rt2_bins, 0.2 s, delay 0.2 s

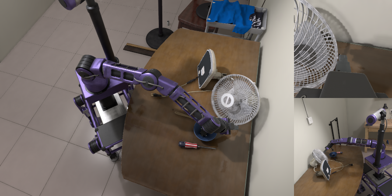R 612 588 76, 16 72 -67, 84 -45 -29, 0. Camera 771 60 1108, -47 15 -87, 43 90 -8

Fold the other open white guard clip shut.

0 127 133 126 128 128 128 254
